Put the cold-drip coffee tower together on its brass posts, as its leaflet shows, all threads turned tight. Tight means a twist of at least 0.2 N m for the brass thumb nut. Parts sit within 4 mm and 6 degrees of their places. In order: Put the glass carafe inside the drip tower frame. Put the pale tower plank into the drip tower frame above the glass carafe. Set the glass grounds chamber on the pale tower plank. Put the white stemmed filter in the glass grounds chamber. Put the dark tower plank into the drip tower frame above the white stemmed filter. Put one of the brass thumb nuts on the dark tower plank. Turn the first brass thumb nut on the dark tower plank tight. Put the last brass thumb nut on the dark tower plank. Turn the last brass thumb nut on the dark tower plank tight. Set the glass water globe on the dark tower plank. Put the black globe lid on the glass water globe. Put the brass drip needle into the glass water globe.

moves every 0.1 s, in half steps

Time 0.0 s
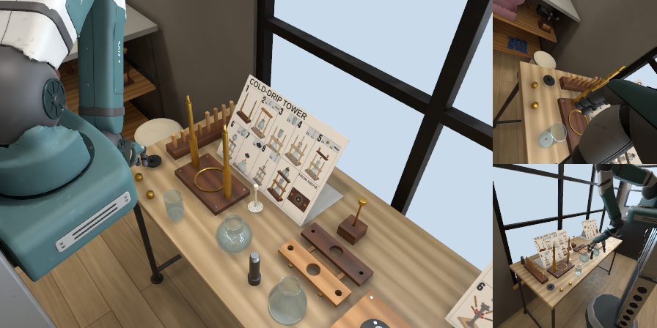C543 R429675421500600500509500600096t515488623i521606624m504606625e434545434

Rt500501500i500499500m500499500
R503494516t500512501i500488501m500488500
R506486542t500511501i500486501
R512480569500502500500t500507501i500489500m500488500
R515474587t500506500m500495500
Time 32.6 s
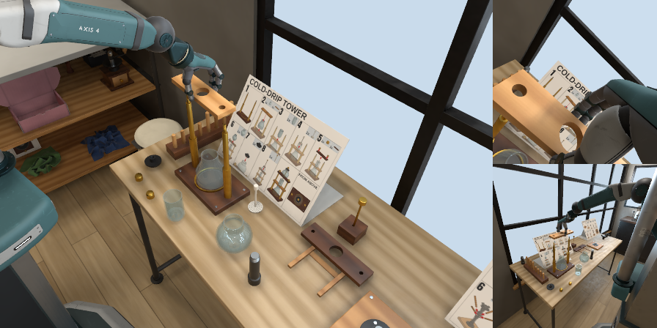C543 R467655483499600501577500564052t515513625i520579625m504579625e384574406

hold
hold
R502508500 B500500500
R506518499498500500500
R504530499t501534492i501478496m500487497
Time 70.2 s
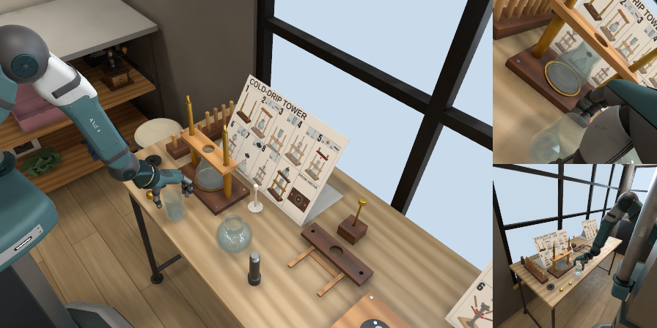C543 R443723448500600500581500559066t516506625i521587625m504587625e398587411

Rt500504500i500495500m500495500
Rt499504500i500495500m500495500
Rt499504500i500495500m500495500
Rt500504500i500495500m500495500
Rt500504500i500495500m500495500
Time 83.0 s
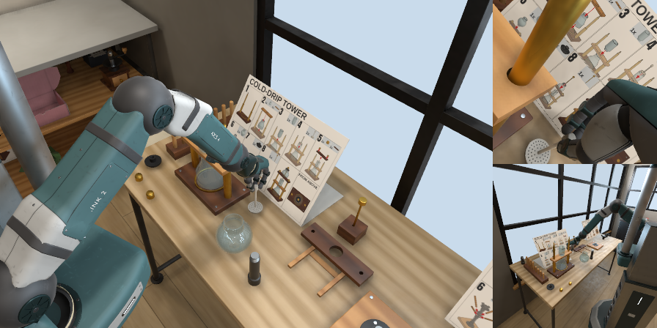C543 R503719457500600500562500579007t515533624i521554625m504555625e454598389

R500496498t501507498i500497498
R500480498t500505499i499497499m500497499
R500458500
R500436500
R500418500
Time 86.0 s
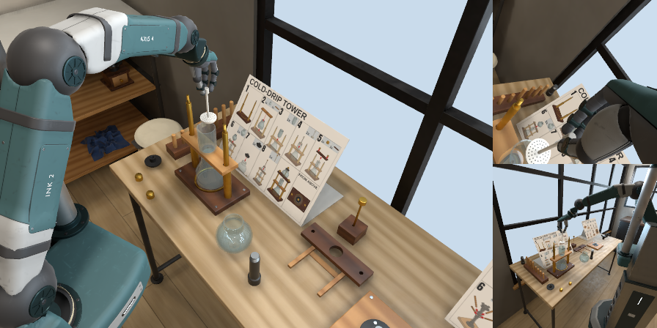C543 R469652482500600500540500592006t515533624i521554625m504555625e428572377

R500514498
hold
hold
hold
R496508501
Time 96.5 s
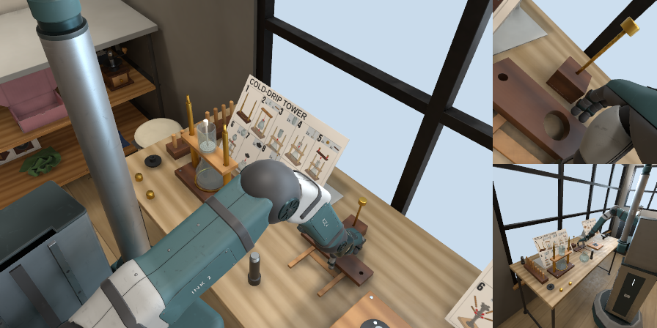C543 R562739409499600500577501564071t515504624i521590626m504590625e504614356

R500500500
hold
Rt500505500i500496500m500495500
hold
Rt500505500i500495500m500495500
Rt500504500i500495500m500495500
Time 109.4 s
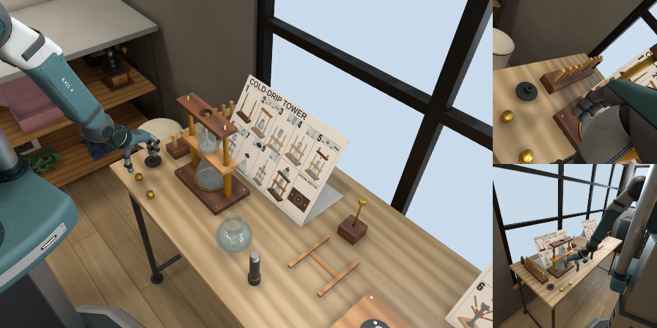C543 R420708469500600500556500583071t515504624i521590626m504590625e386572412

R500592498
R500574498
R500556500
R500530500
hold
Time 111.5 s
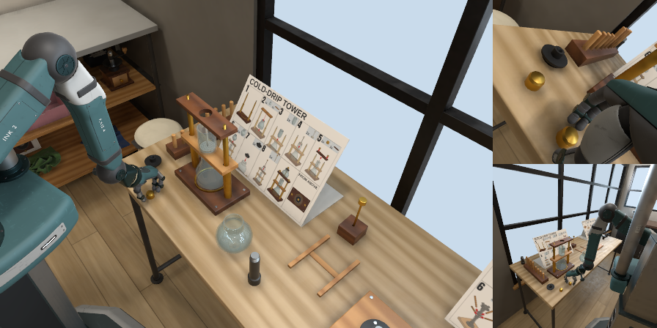C543 R420741469500600500556500583039t515520624i521573625m504573625e400601432

Rt500505500
Rm500496500
Rt500504500i500496500m500496500
Rt500504500i500496500m500496500
Ri500496500m500496500
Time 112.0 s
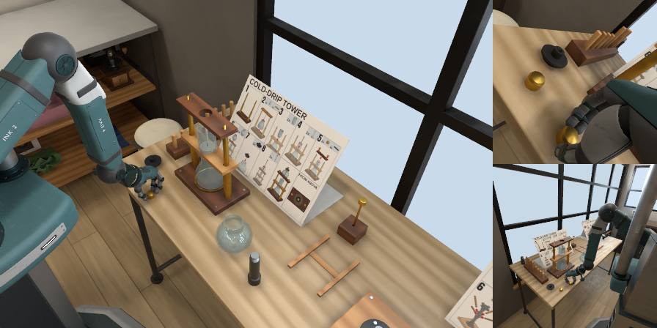C543 R420741469500600500556500583024t515527624i521566625m504566625e400601432

Rt500504500i501496500m500496500
Rt500504500i501496500m500496500
Rt500499500i500501500m500496500
Rt500501500i500499500m500501500
Rt500505499i499497499m500500499
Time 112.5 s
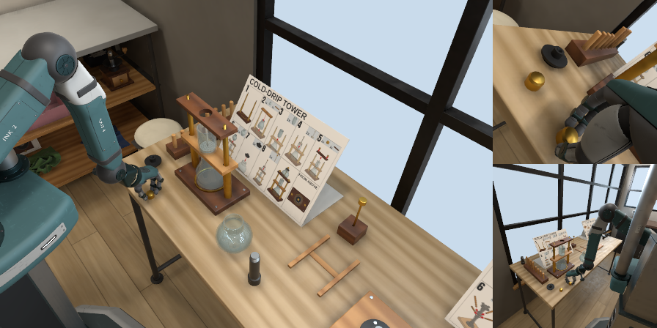C543 R420741469500600500556500583021t515528625i521564625m504564625e400601432

Rt500509498i500494499m500499499
R498496500t500505499i500497499m500499500
R500480500t500505499i500497499m500498500
R500458500t501506499i499496499
R500434500t501507498i499495499m500497499
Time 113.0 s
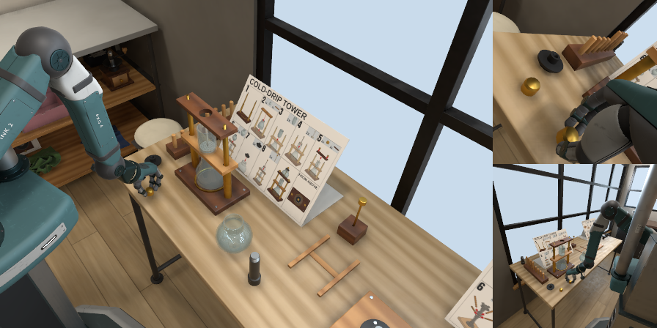C543 R420735469500600500556500583019t515530624i521564625m504564625e399598431

R498414500
R500398500t501508498i500494498
R500388500t501509498i500493498m501497499
R502384500
R506382501
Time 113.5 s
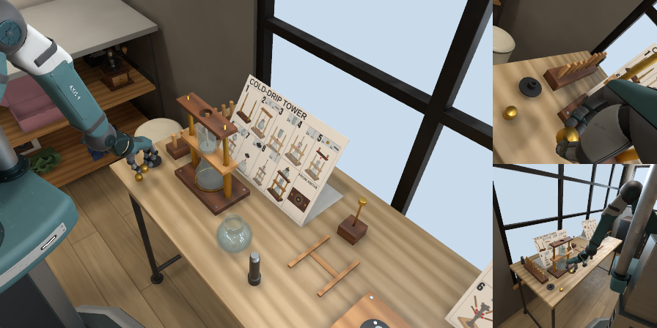C543 R420708469500600501556499583018t516530624i521563625m504563625e389577417

R516384501498502500500
R527386503498504500500
R540392506500508500500
R552396506500510500500
R567404507500512500500
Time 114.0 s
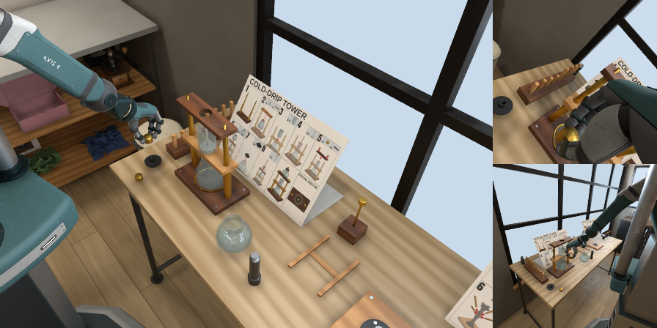C543 R429681470500600500560500580018t516530624i521563625m504563625e379564399

R579412507500512500500
R589420507500514500500
R592426502500514500500
R595428495500514500500
R596428491500514500500
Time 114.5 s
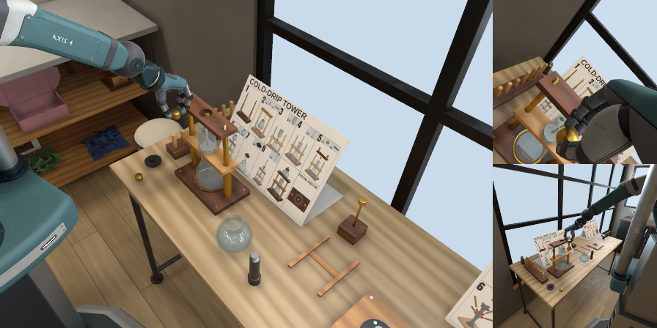C543 R451661471500600500570500572018t516530624i521563625m504563625e381562394

R597430487500514500500
R597434485500514500500
R592442481500514498500
R584454479502514498500
R571478480500512498500
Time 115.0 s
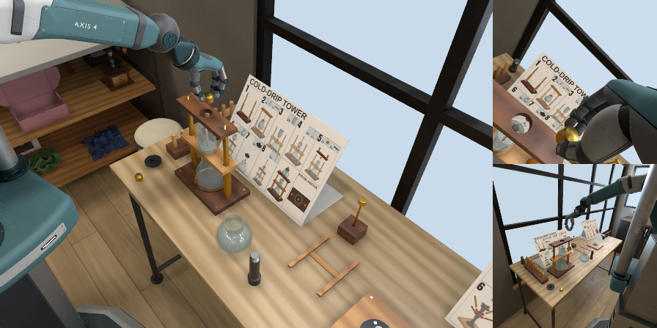C543 R474646467500600500578500562018t516530624i521563625m504563625e388565394

R558504482500508500500
R540532488500506500500
R527552491
R515554493
R505544495
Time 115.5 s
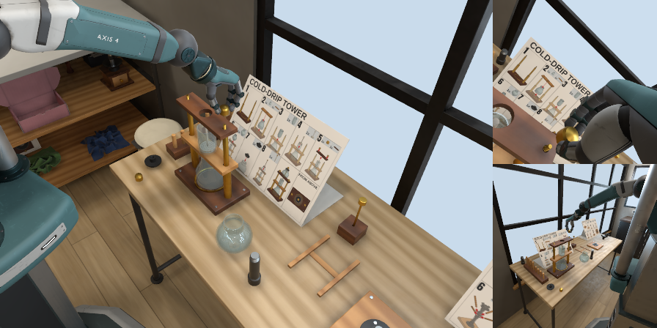C543 R482656465500600500581501559018t516530624i521563625m504563625e395569397

R502528498
R500512498
hold
hold
R500500500500500500500
hold
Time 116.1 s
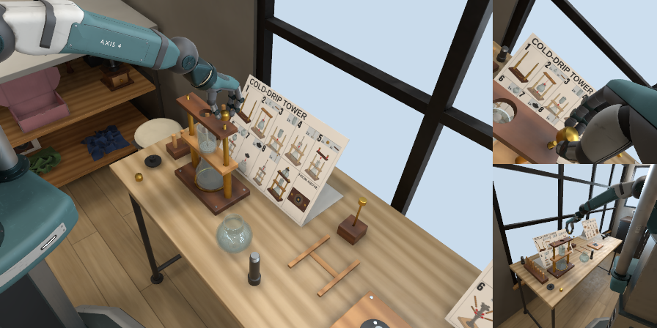C543 R482659465500600500581500559018t516530624i521563625m504563625e396570397

hold
R500506498
R498516498
R498524498
R498526500
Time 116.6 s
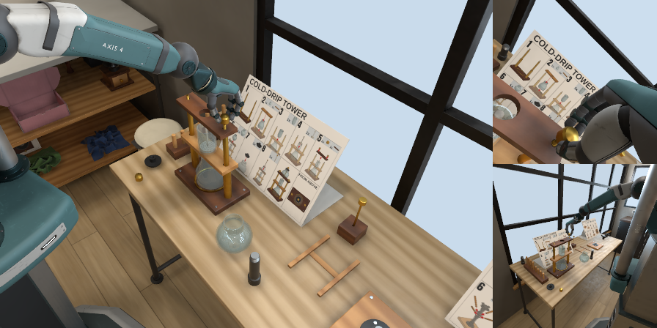C543 R482662465500600500580500559018t516530624i521563625m504563625e397570398

R500522500
R500516500m500496498
R500514500
R500512500
hold
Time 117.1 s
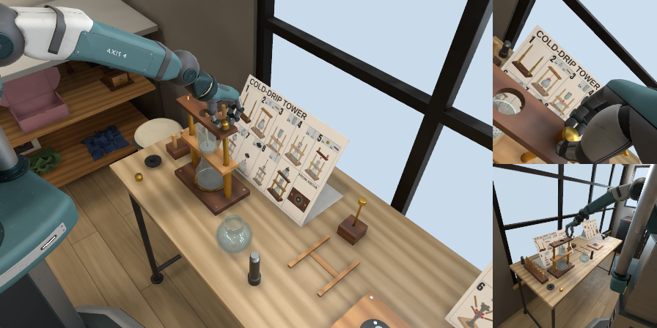C543 R482666465500600500580500559018t516529624i521562625m504563624e398572399

R500502498
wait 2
Rt500505499i500497500m500499500
Rt500499500i500499500m500499500
Rt500498500i500502500m500502500
Rt500496500i500504500m500504500
R500502500t500491500i500510500m500510500
Ri500510500
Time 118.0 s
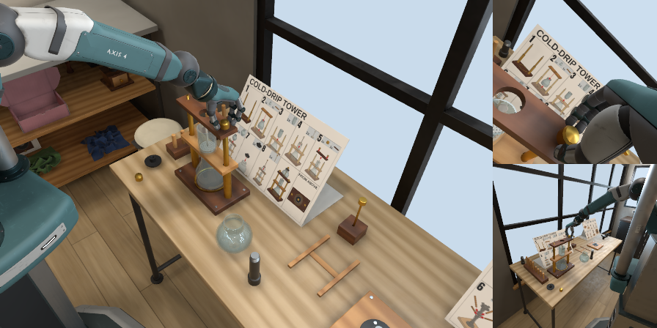C543 R482667465500600500580500559032t516523625i521570626m504570625e398572399

Ri500506500
Rt499498500
Rm500501501
hold
R491500508500498500500
R476500521500494500500
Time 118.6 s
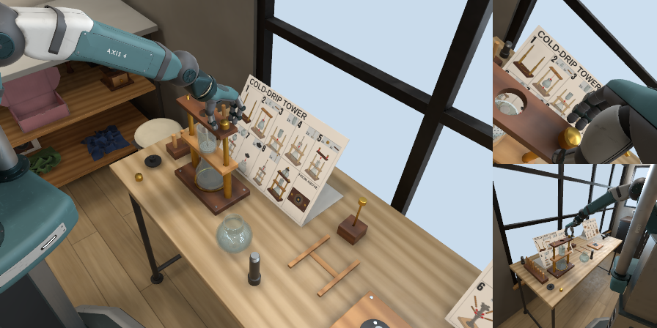C543 R481667466500600500580500560040t515519625i521574626m504574626e398572399

R465498519500494500500
R465498499
R485498475500502500500
R512500459500508500500
R529502449500512500500m499496499
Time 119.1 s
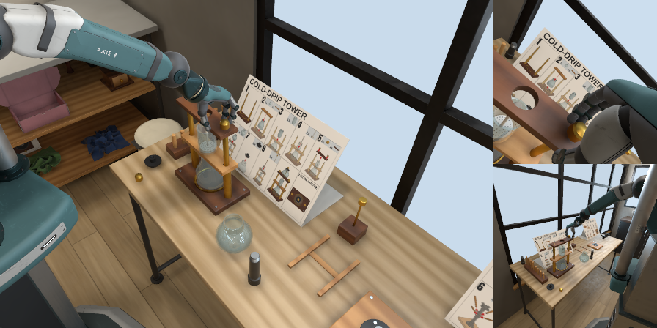C543 R478667463500600500580500560044t515519625i522575626m505581627e395569398

R529500441500512500500m499491498
R527500460i498495499m500492498
R529500504i498490499m500498500
R513502546500494500500i499493499m500501500
R477502566500488500500i500499500
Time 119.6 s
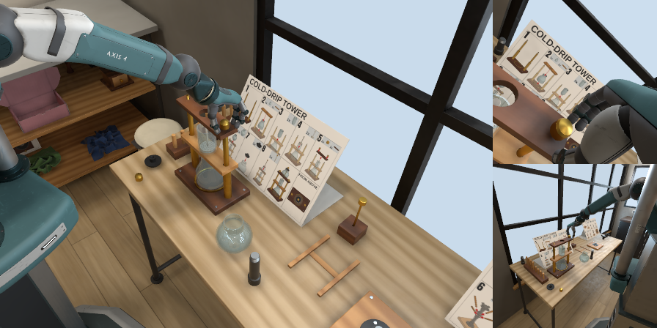C543 R483667464500600500581500558038t515519625i521572625m504573625e399571398

R452498546500488500500i500501500
R453496508
R481498477500500500500
R513502461500508500500
R529502449500512500500
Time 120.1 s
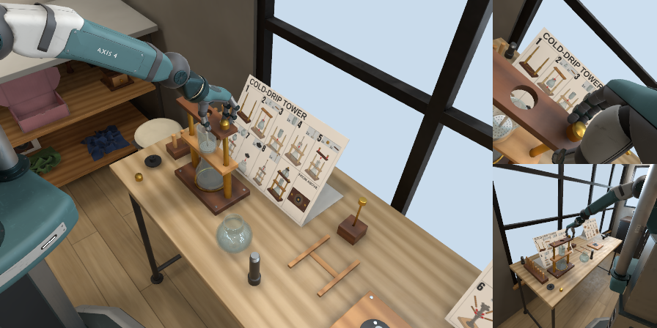C543 R478667463500600500580499560044t515519625i521576625m504580626e395569398

R527500442500512502500m499491499
R527500460m500492499
R529500504i499490500m500498500
R513500546500494500500i500494500m500501500
R477502566500486500500i500499500m500502500
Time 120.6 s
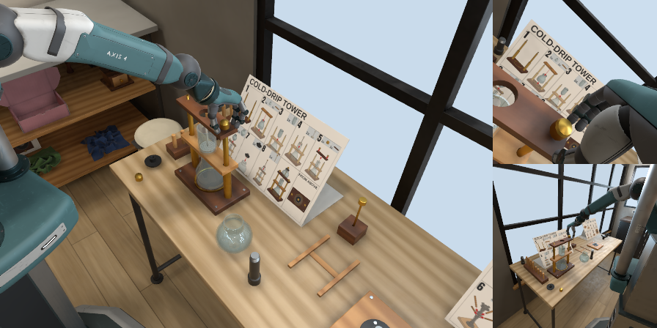C543 R483667464500600500581500558038t515519625i521572626m504573625e399571398

R451500549500486500500i500501500
R453498509i500502500
R481498477502502500500
R514500458500508500500
R528502447500512500500
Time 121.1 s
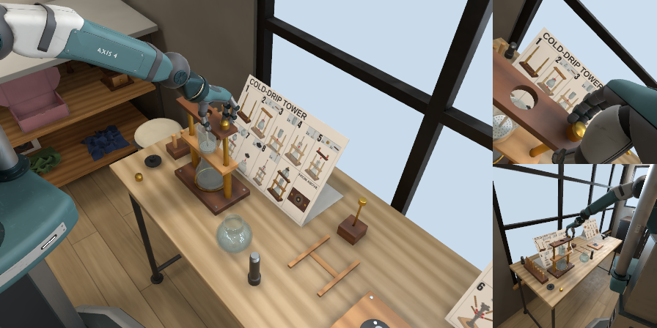C543 R477667464500600500580500560043t515519625i521574626m505581626e395569398

R527500442500512500500m499491499
R525500460i499494499m500493499
R529500504i499490499m500498500
R513502546498494500500m500501500
R477502568498488500500i500499500
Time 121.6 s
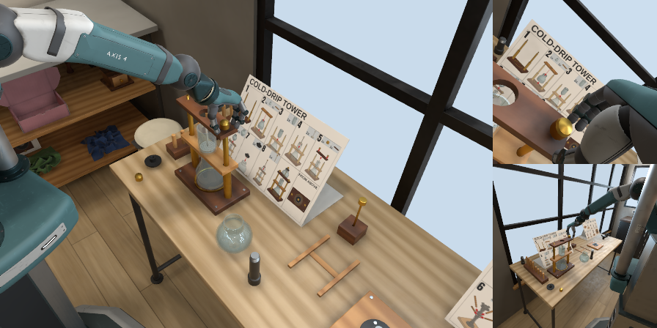C543 R483667464500600500581500559039t515519625i521572625m504573625e399571398

R453498548500488500500i500501500
R453498509
R481500477500502500500
R512500459500508500500
R526502448500510500500
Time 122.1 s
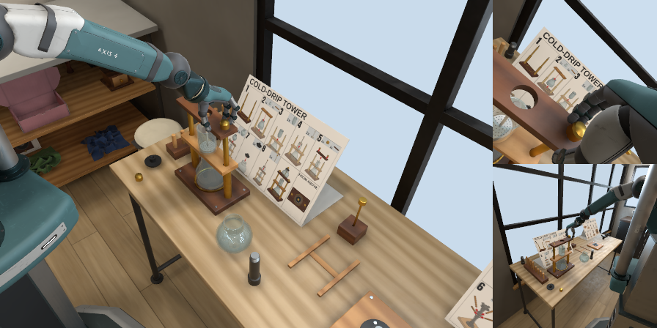C543 R478667463500600500580500560044t515519625i522576625m504580626e395569398

R527500442500512500500m500492498
R527500460m500492499
R529500504i499490500m500498500
R513500546500494500500i500494500m500501501
R477502568500488500500i500499500m500502500
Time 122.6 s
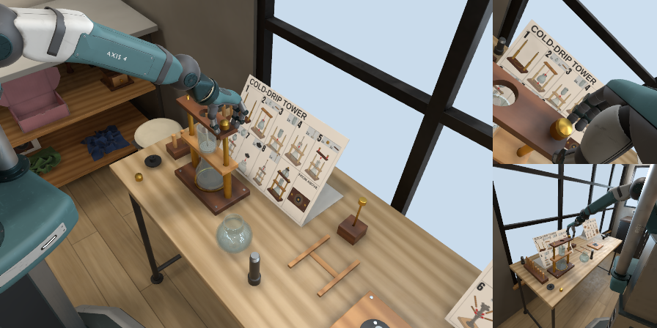C543 R483667462500600500582500557039t515519625i521573626m504573625e398571398

R453498548500488500500
R453498508
R481498475500500500500i500501500
R513500461500506500500
R525502460500508500500m500495499
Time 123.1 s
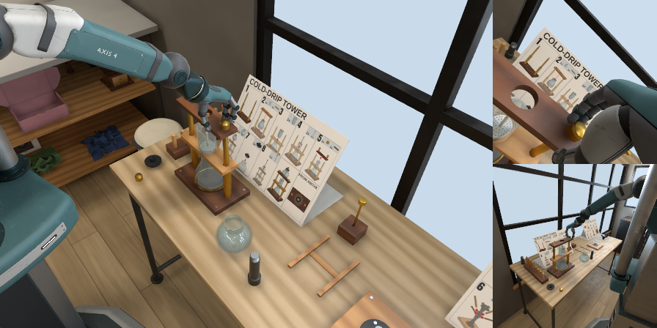C543 R478667464501600500580500560044t515519625i522575626m505581626e395569398

R517502472500506502500m499491499
Rm499492499
Ri499493499m500494499
Ri498491499m500495499
Ri498490499
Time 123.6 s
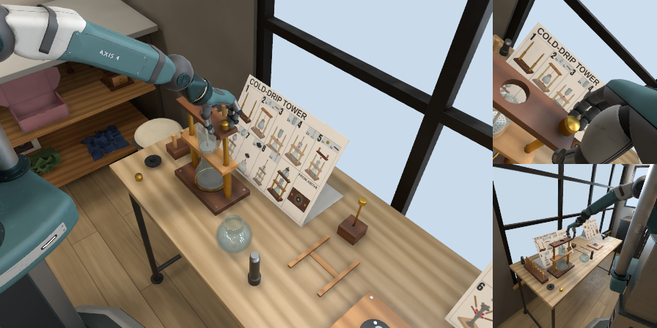C543 R479667462500600500581500558042t515519625i522580626m504573625e396569397

Ri498489499
Ri499488499
Ri499487498
Ri499486498m501499499
R500500482500502500500i499485498
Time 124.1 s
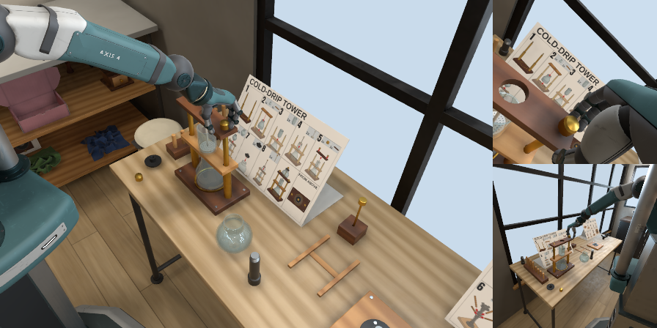C543 R480667462500600500581500558041t515519625i521579626m504571625e396570397

R508500460500506500500i500484498m501500500
R519500472i500483497m500502500
R527500513i500484497
R509500553500494500500i500498500m499502501
R471502569500486500500i500507502
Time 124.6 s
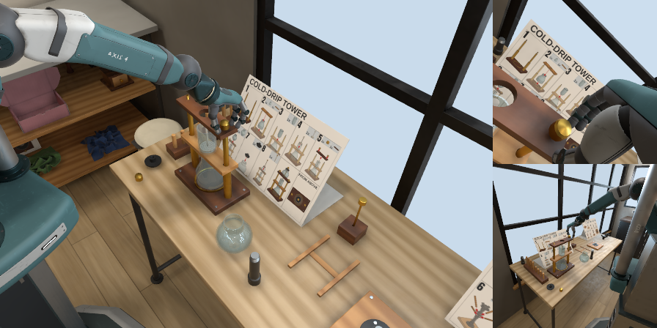C543 R483667464500600500581500558035t515519625i520565624m504573625e399571398

R446498548500486500500i501509502
R452498506500494500500i501508501
R484500473500502500500
R516500458500508500500i500502500
R530500447500512502500m500495499
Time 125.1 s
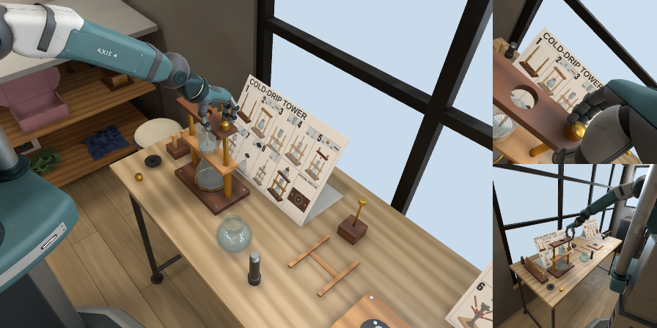C543 R478667463501600500580499560044t515519625i522576626m504580627e395569398

R529502441500512502500m500491498
R527500464m500493498
R529500511i499490499m500499499
R510500549500494500500m500501500
R473502567500486500500i500499500
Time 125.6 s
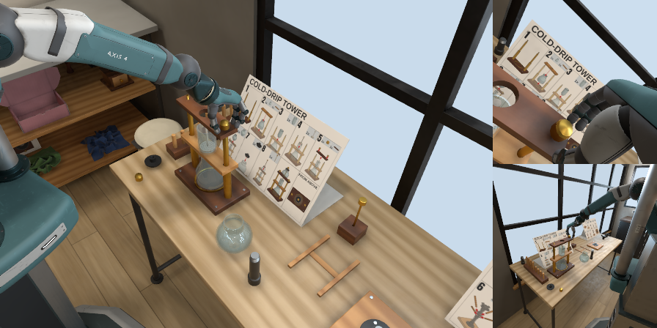C543 R483667464500600500581500558039t515519625i521572625m504573625e399571398

R450498545500488500500
R454498505i500502500
R485500475500502500500i500501500
R516502458500508500500
R528502447500512500500
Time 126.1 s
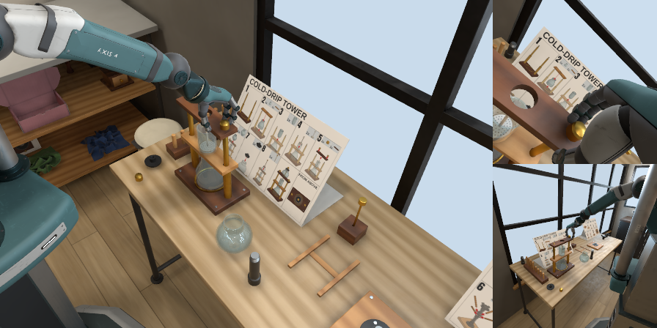C543 R478667463500600500580500559044t515519625i522576626m505580626e395569398

R527500442500512500500m499491499
R527500464m499493499
R530500508i499490499m500498500
R510500549500494500500m500501500
R473502567498486500500i500499500
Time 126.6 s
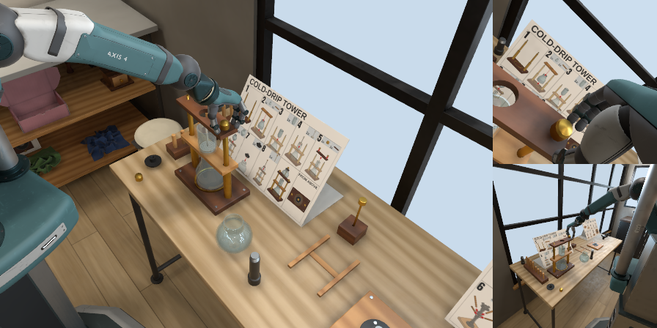C543 R482667464500600500581500558039t515519625i521572625m504573625e399571398

R450498545500488500500i500501500
R454498505
R485500475500502500500
R516500458500508500500
R528502447500512500500
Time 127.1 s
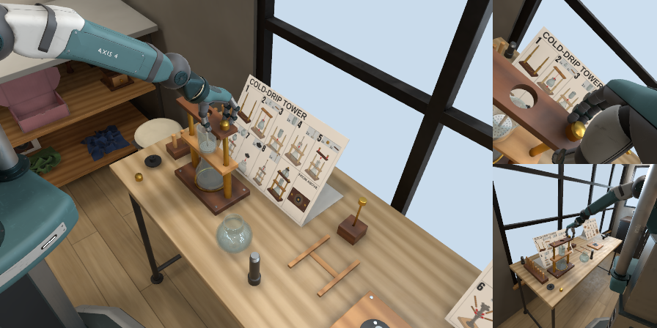C543 R477667464500600500580500560043t515519625i521574625m505581626e395569398

R527500442500512500500m499491499
R525500464m500493499
R531500510i498490500m500499500
R510500551498494500500i499495500
R473502567498486500500i500499500m500502500
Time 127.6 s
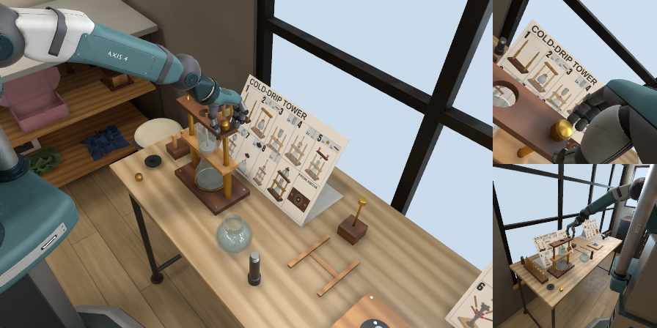C543 R483667464500600500581500559039t515519625i520572625m504573625e399571398

R449498543500488500500
R454498505i501501500
R485500475502502500500i500501500
R516502458500508500500
R528502447500512500500m500495499
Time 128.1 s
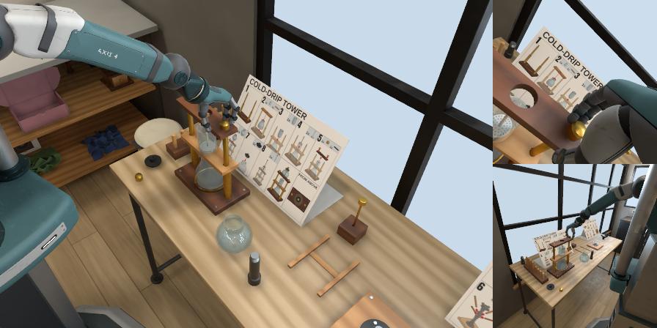C543 R478667463500600500580500559044t515519625i522577626m504580626e395569398

R527500442500512500500m500491499
R527500464m500493499
R531498510i499490499m500498500
R510500551498494500500m500501500
R473502567498486500500i500499500
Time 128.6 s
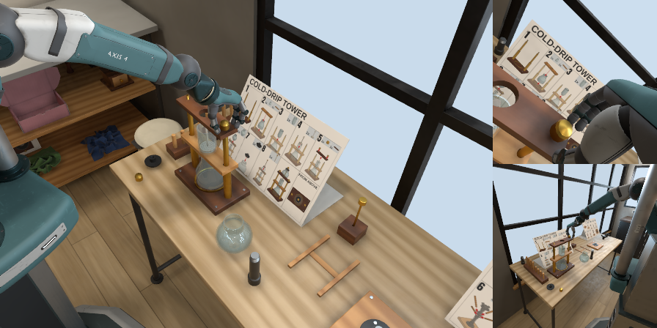C543 R483667464500600500581500559038t515519625i521572625m504573625e399571398

R449498543500488500500i500501500
R454498505
R473500487
hold
R495502495
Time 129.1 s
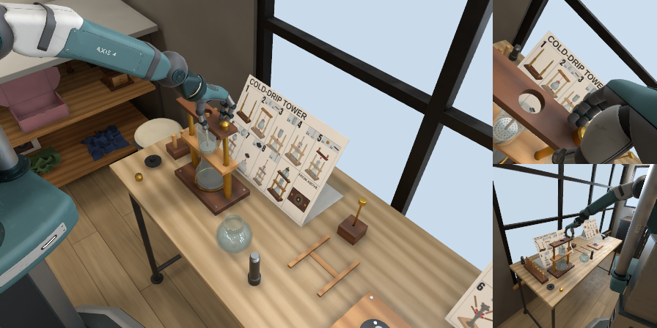C543 R475667466500600500579500562042t515519625i521573625m505579626e395569398

Rm499494499
Rm499493499
R509500484500504500500m499492498
R525500464500508500500m500491498
R534500446500512500500m500489498
R530500437500512502500m499487498
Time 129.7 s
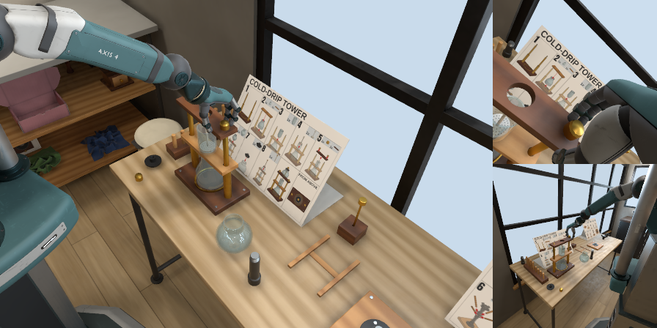C543 R479667462501600500581499559044t515519625i522579626m504577626e396569397

R525500462m500490498
R529500511i499491500m500501500
R512500551500494500500i500496500m500505501
R475502566498486500500i500499500
R449498543500486498500i500501500m500503501
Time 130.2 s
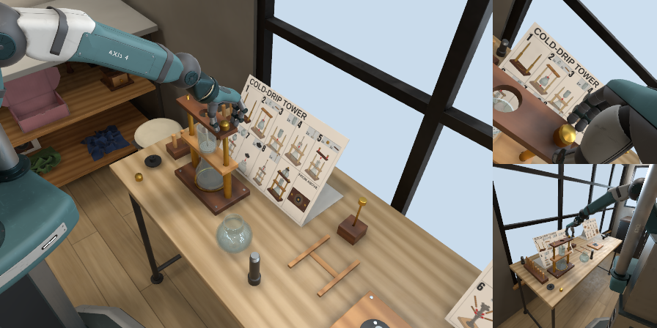C543 R481667466500600500580501560038t515519625i521573625m504572625e398572399

R452498506
R485500475502502500500
R516500458500510502500
R528500447500512502500
R527500442500512500500m500491498
